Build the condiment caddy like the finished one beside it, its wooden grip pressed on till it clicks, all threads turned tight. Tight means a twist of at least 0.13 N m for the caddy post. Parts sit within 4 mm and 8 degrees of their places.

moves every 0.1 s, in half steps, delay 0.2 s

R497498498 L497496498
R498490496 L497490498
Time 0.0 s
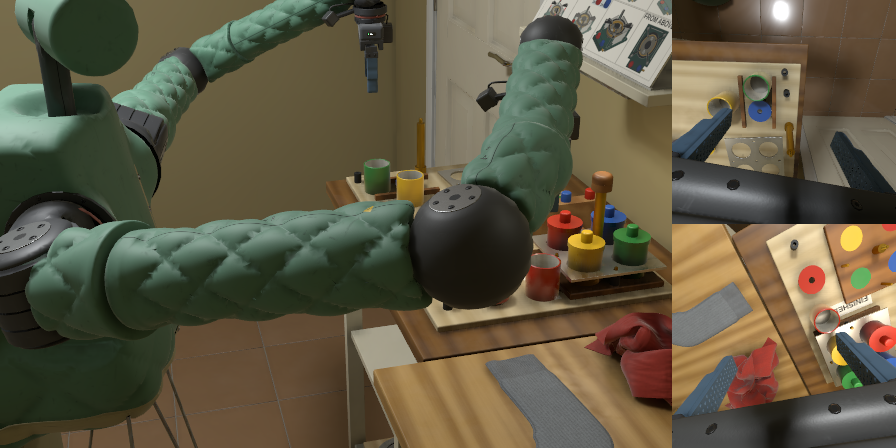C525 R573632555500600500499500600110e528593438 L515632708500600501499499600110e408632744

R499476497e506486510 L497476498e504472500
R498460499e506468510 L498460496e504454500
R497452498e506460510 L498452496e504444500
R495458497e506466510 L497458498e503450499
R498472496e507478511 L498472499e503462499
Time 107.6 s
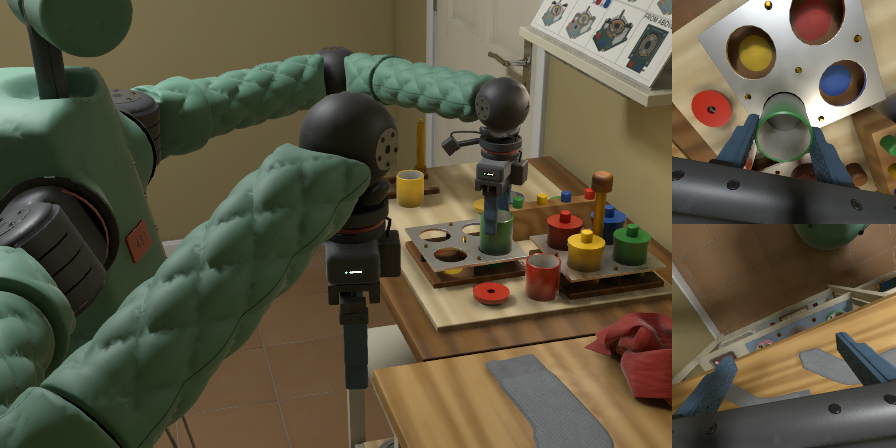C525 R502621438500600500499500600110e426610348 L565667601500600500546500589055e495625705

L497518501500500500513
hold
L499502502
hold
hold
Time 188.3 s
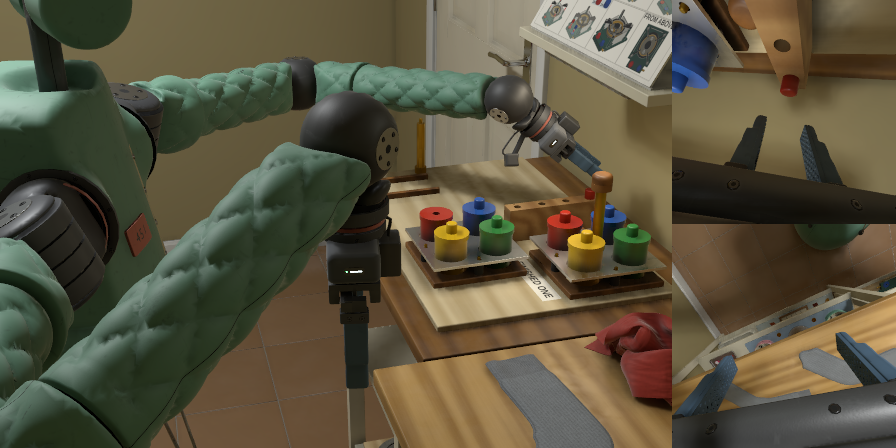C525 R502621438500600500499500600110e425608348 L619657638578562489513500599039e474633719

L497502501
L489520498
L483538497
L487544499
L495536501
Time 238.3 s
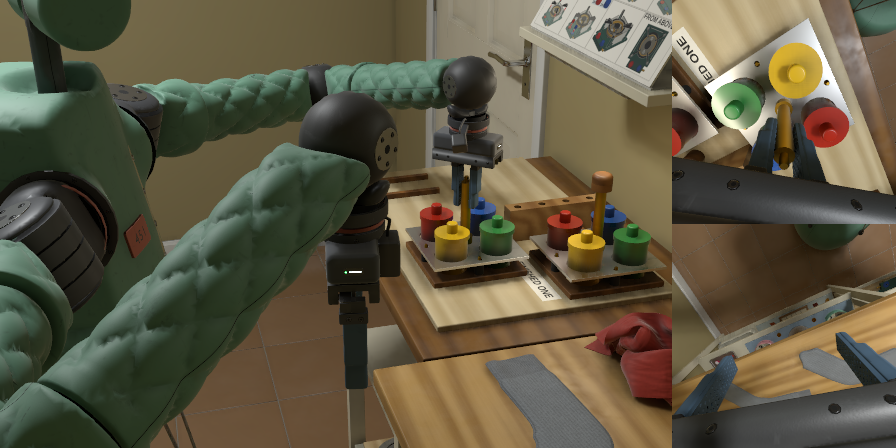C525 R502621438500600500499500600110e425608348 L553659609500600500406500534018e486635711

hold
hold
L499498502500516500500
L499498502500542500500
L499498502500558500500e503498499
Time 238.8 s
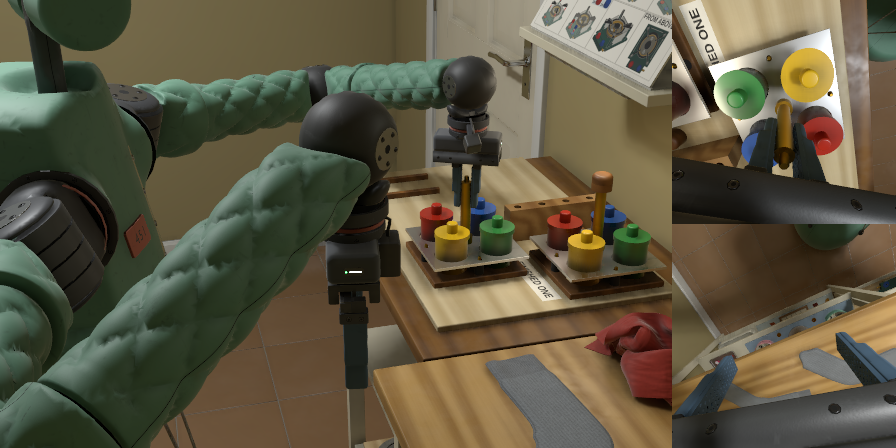C525 R502621438500600500499500600110e425608348 L553659609500600500404500529017e486635711

L499498502500564500500
L499498502498564499500
L499498502498566499500
L499498502500548500500
hold
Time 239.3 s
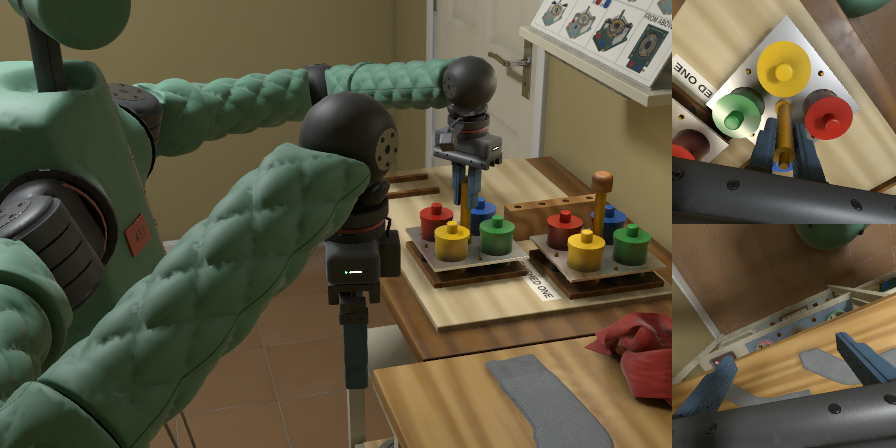C525 R502621438500600500499500600110e425608348 L553659609500600500432500573018e486634711

hold
L497498501498502499512
hold
hold
hold
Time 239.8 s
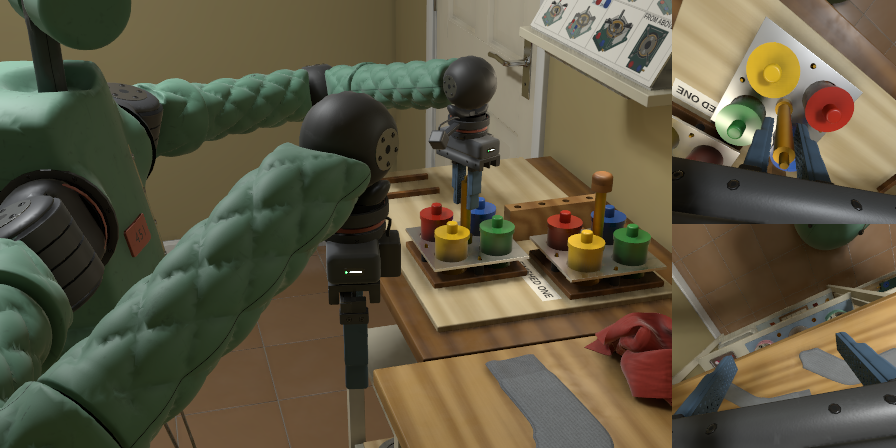C525 R502621438500600500499500600110e425608348 L553659609500600500444500583030e486635711

hold
L498472503e510482495
L498436503e514448497
L498418503499494502500e513436498
L498426503496486507500e506434501
L500450504490478513500e501454503
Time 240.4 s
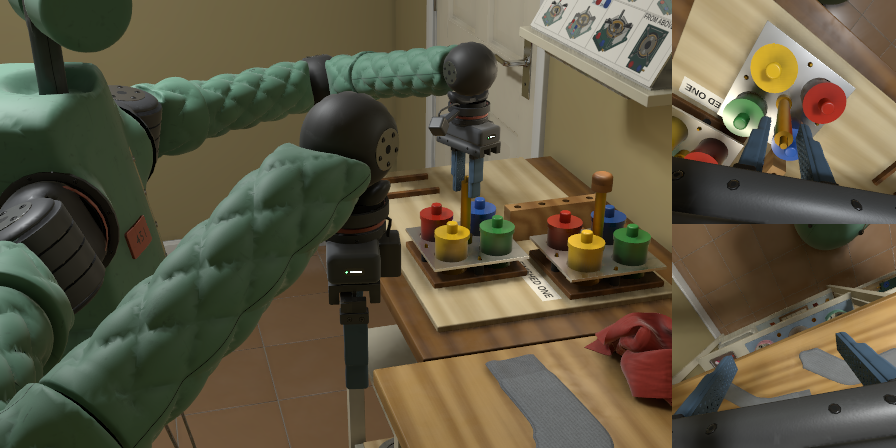C525 R502621438500600500499500600110e425609348 L553651609500600500444500583030e486630711

L502472508486472515500
L504488509484470516500
L505492510484468516500
L505492510482466515500
L506492513483466513524
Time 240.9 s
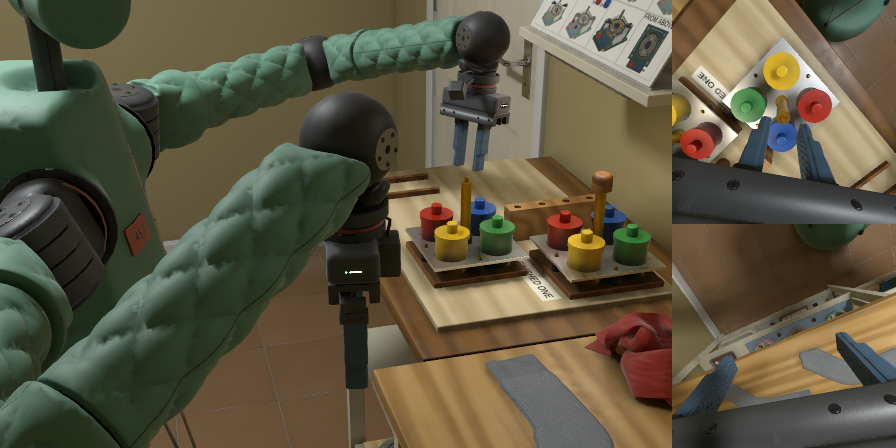C525 R502621438500600500499500600110e425608348 L554642610488598486424500566030e484621713

L508500519484466511500
L513510529486464508500
L521518531488462504500
L528524531488462504500
L533526522484464504500
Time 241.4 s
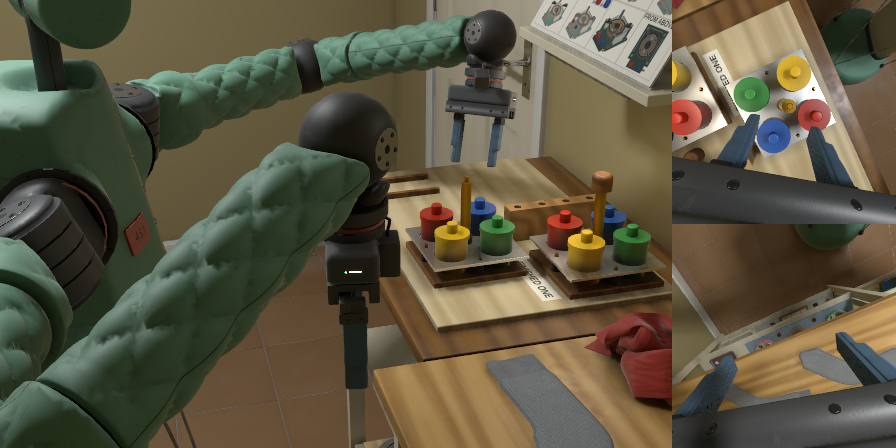C525 R502621438500600500499500600110e425608348 L558643615487594468407500538054e477623718

L537524513482466503500
L540524508480466502500
L545528506480466502500
L556542508483464501500e498522499
L565554509488464500500e505520496
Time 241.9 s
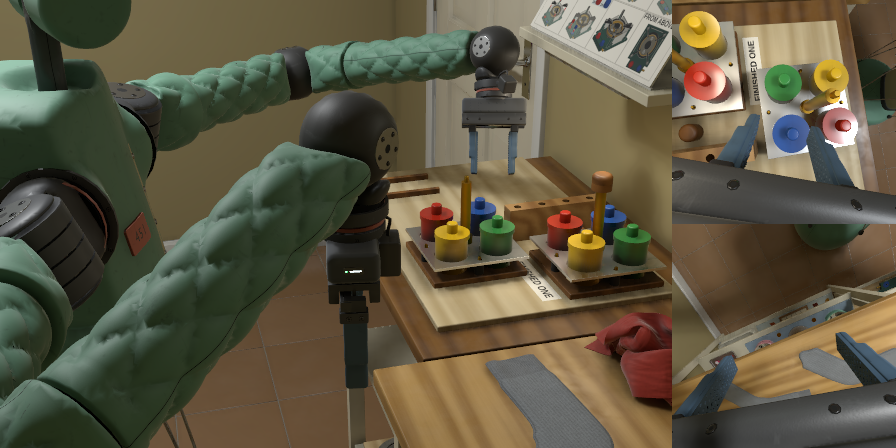C525 R502621438500600500499500600110e425608348 L567650619496588452400500509054e472627721

L579562505494468499500
L589562500501476498500
L594560498513484501500
L594552503524492503500
L585536509532496505500e590492435
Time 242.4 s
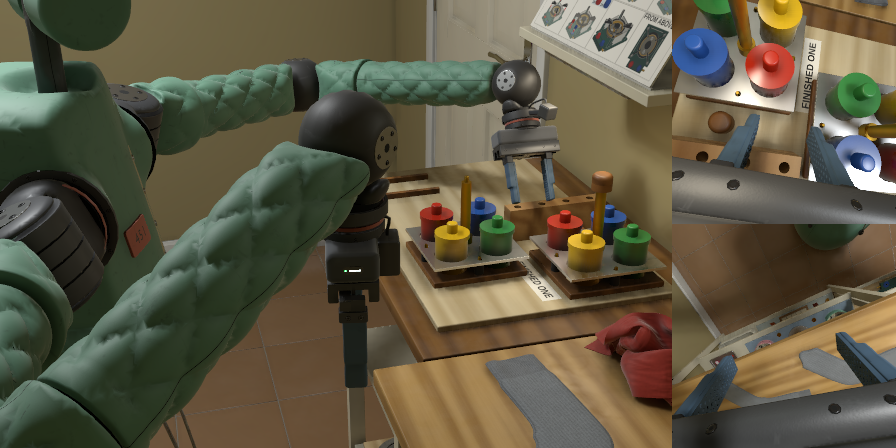C525 R502621438500600500499500600110e425608348 L590667620509586450402500481054e479634716

L573524518538498507500e585478437
L553516520536500506500
L535520516528500503500
L519514511518500501500
L506506506
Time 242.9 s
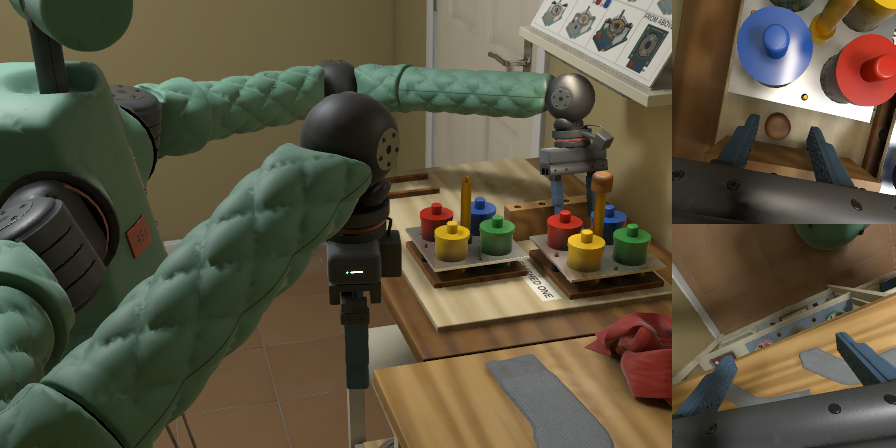C525 R502621438500600500499500600110e425609348 L607675624505597475402500479054e496631703

hold
hold
hold
hold
L492508502
L486518503
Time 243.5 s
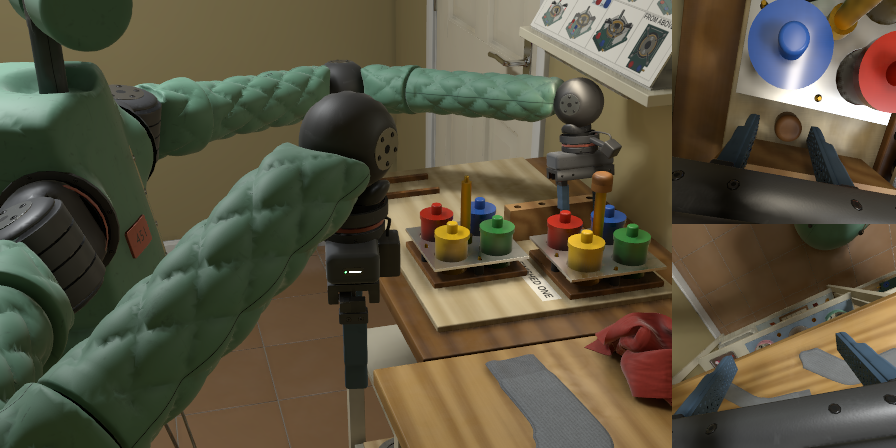C525 R502621438500600500499500600110e425609348 L608676624505598479402500479054e497630702

L488524504
L493522503
L497514501
hold
hold
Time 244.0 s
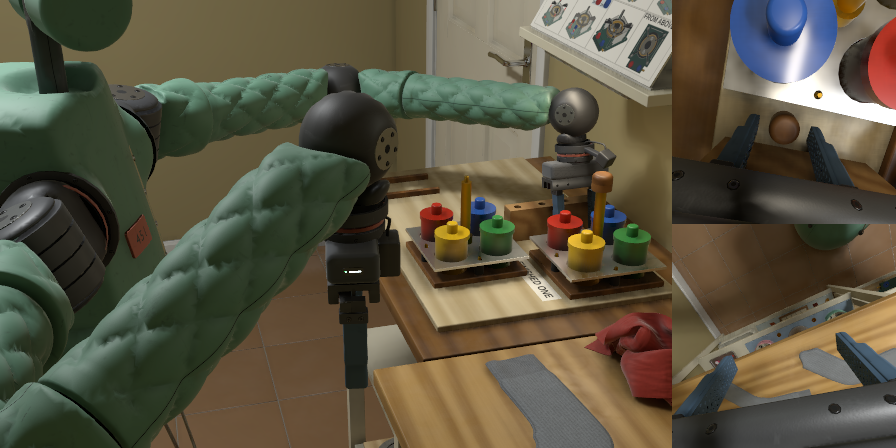C525 R502621438500600500499500600110e425609348 L607682625505598479402500479054e496633703

L497496501500500500470
hold
hold
hold
hold
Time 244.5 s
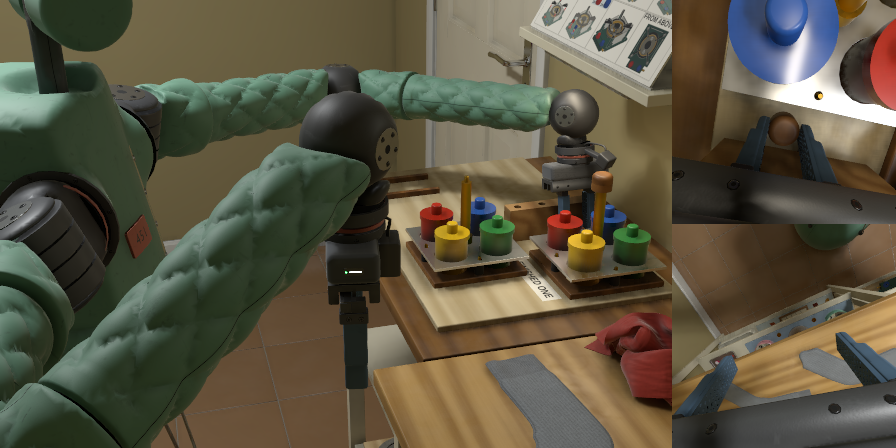C525 R502621438500600500499500600110e425609348 L607682625505598479402500479032e496633703

hold
L496476502491500499500
L493454503481500496500
L489442503471498494500
L483446501465500493500e468508525
L465450496463500492500
L443454489463500492500
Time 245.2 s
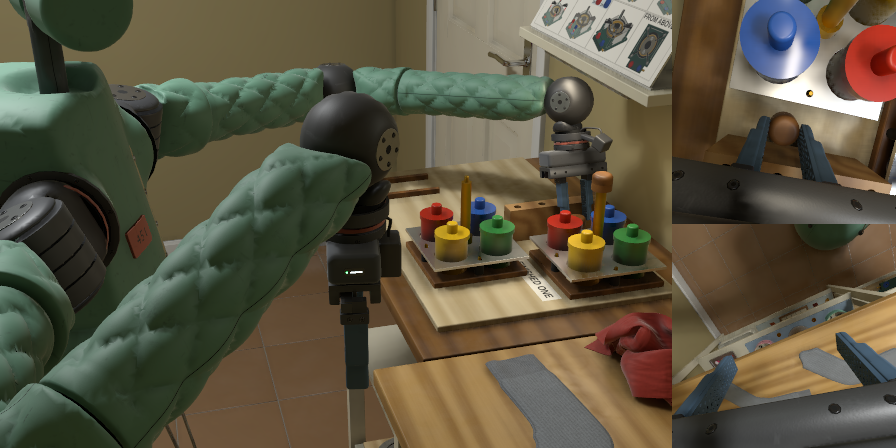C525 R502621438500600500499500600110e425609348 L606674625507594468402500479032e492633706

L421460480471500494500
L407460479481500496500
L401452482497500501500
L404444489511502504500e467468524
L409438492522504506500e485458514
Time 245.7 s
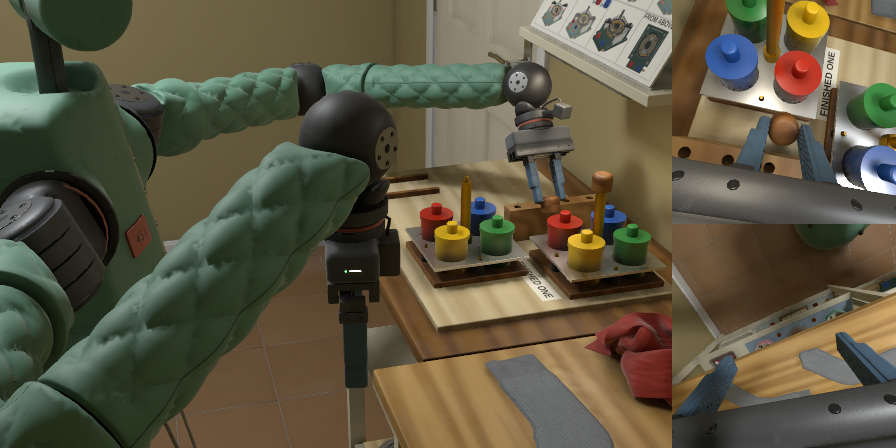C525 R502621438500600500499500600110e425609348 L587662620513581443402501478032e473633720

L413432494529508506500
L421430492534512506500
L427430486534514506500
L428432476534518506500
L433440467530518504500
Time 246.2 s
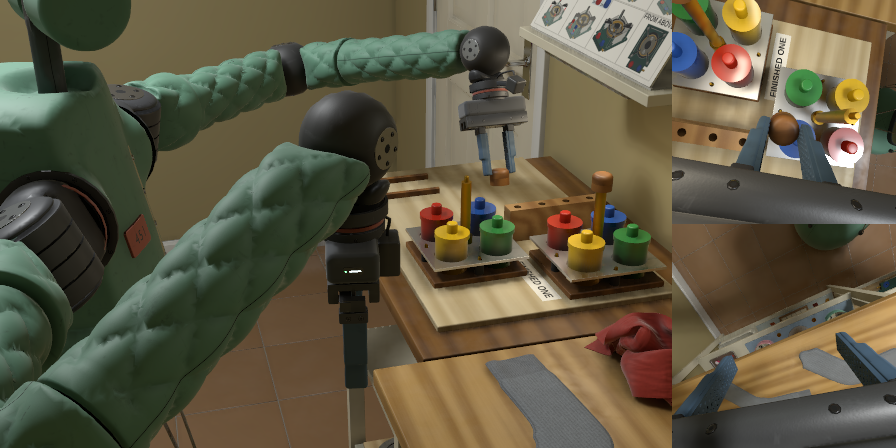C525 R502621438500600500499500600110e425609348 L565645618507592462401501485032e471622722

L454474461520514502500
L473506463506508501500
L487514476
hold
hold
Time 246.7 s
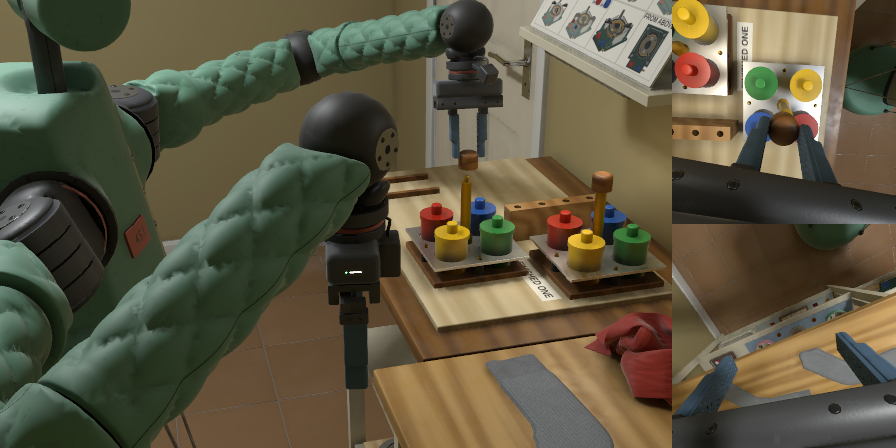C525 R502621438500600500499500600110e425609348 L553639609501598478400500496032e478619717

hold
L499498502
hold
hold
hold
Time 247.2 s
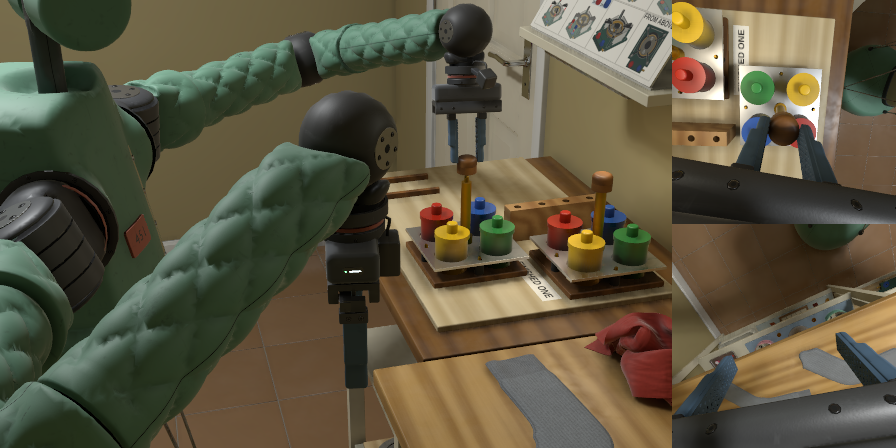C525 R502621438500600500499500600110e425609348 L553639609501598478400500496032e479619717

L496500502
L496504502
L496506502
L499508502e504500498
L499508502
L499506502
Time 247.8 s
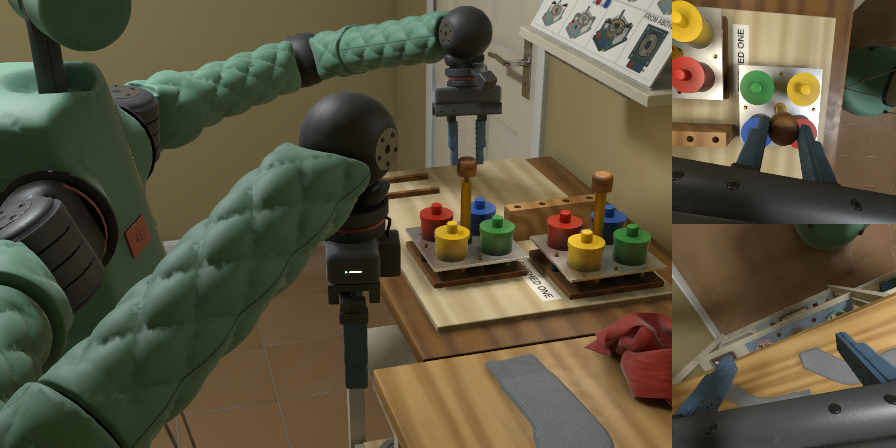C525 R502621438500600500499500600110e425608348 L553640609501598478400500496032e478619718

L496508502
L497508501
L499506502
hold
hold
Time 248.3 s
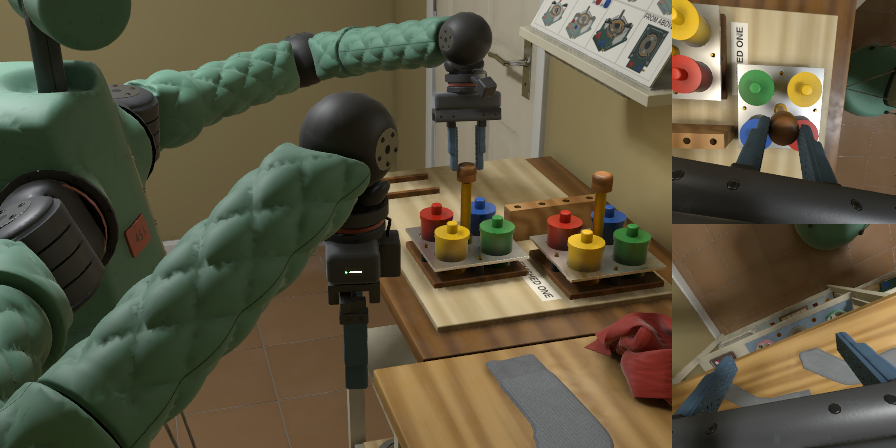C525 R502621438500600500499500600110e425608348 L553643609501597478400500496032e478620718

L497502501
L497504501
L497506501
L497510501
L498510499
L498512499
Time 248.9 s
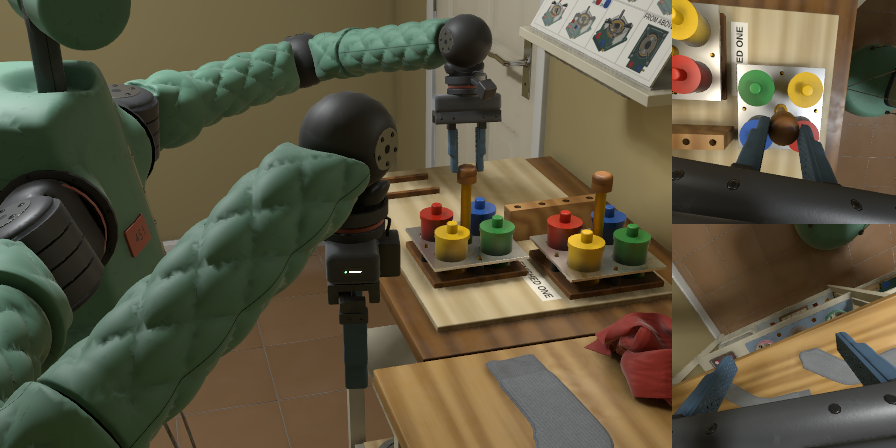C525 R502621438500600500499500600110e425608348 L553643608501597478400500496032e478620718

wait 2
L499508502
L498504503
L498498503
L498494503
hold
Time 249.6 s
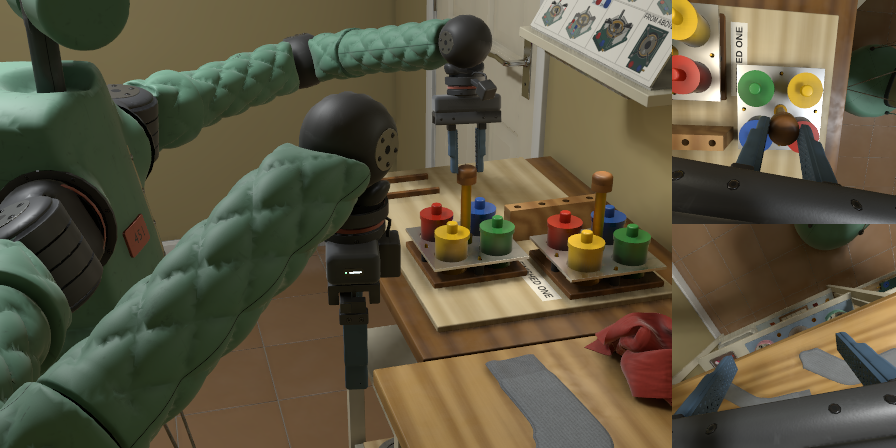C525 R502621438500600500499500600110e425608348 L553643608501597478400500496032e478620718

hold
L498496503
L498498503500500500514
hold
hold
L498498503
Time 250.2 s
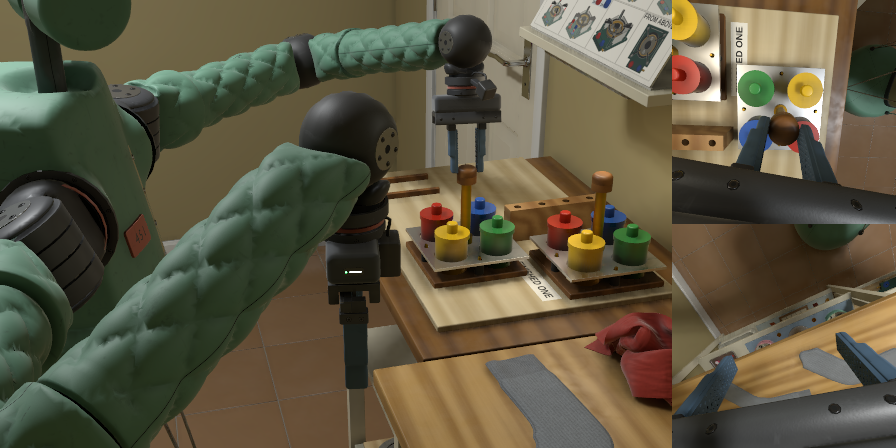C525 R502621438500600500499500600110e425608348 L553643608501597478400500496032e478620718

L498492503
L495468501
L488440500
L466430498
L438434498
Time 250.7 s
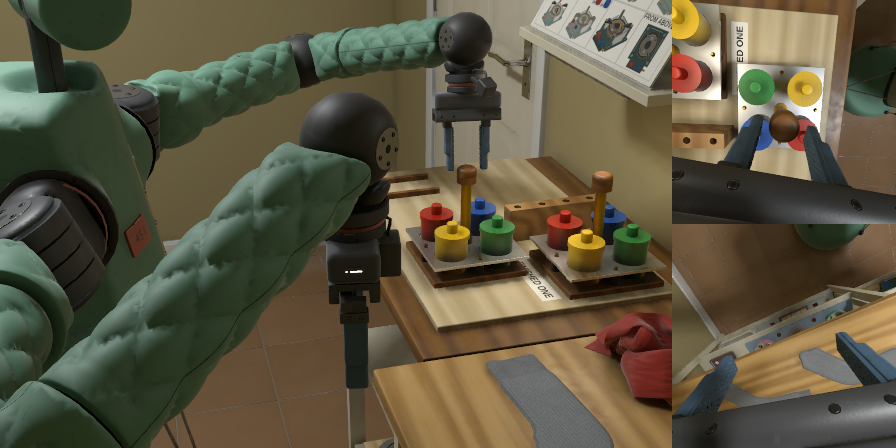C525 R502621438500600500499500600110e425608348 L552639609501597478400500496046e478618718

L415458498e471480517
L406476497
L417488499
L434492498
L463496499
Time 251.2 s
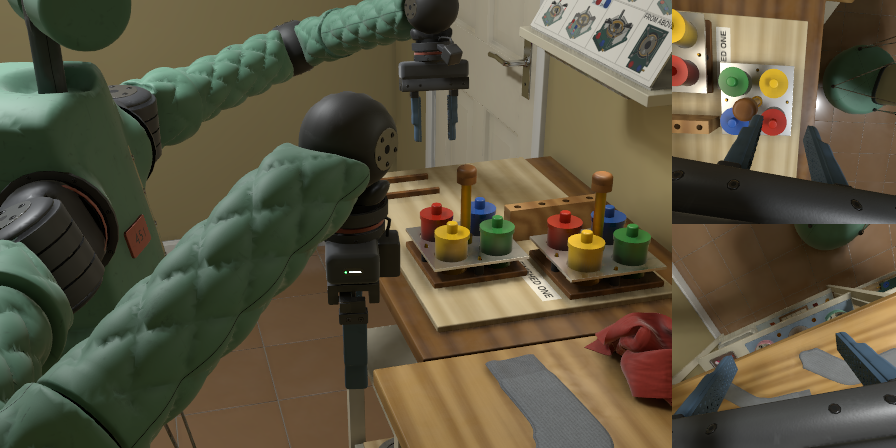C525 R502621438500600500499500600110e425609348 L534628608502598478400501496046e470613722

hold
hold
hold
L496498502
hold
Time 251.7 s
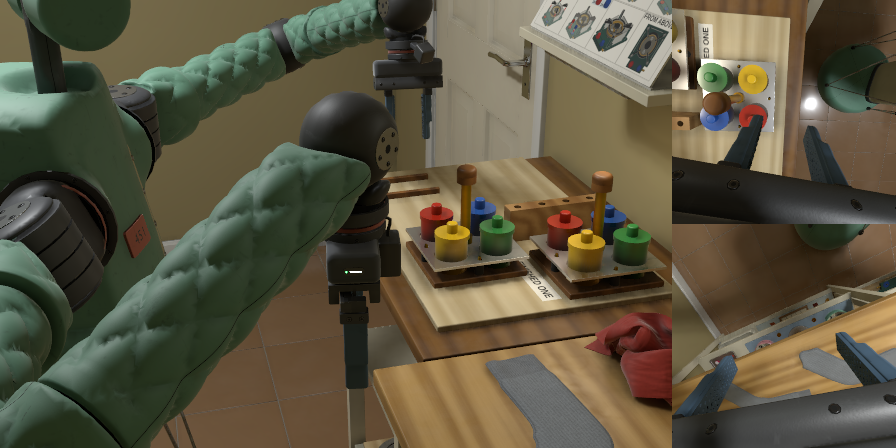C525 R502621438500600500499500600110e425609348 L528627607501597478400500496046e468613723

hold
hold
hold
hold
hold
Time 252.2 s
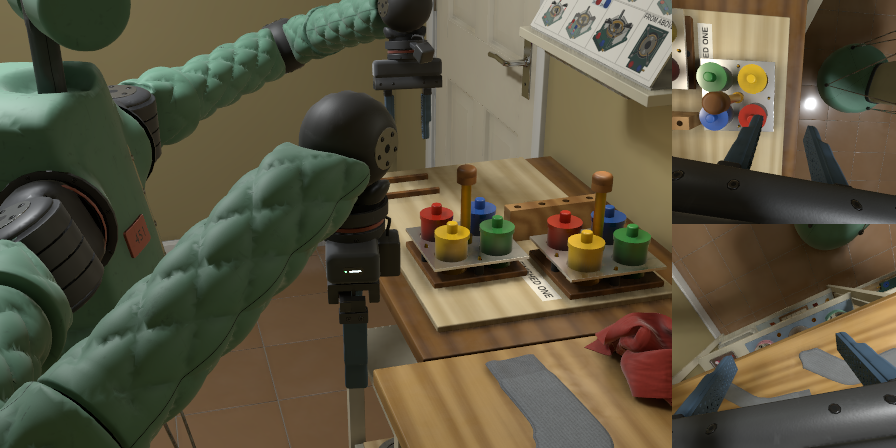C525 R502621438500600500499500600110e425609348 L528627607501597478400500496046e468613724

hold
hold
hold
hold
hold
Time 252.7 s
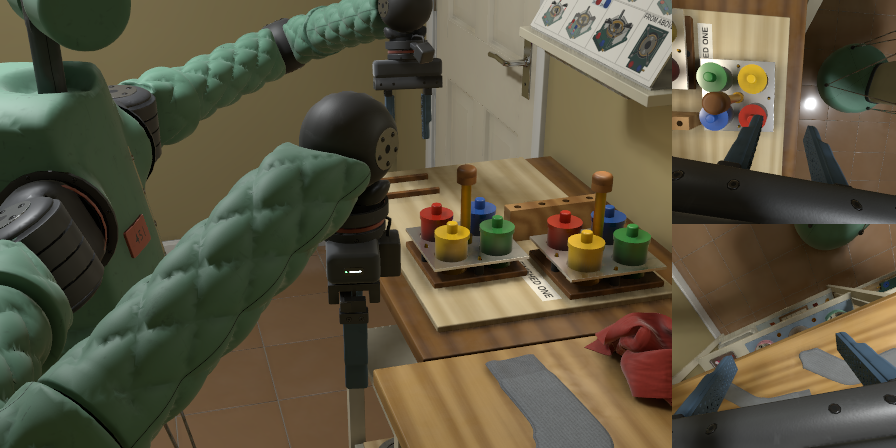C525 R502621438500600500499500600110e425609348 L528627607501597478400500496046e468613724

done
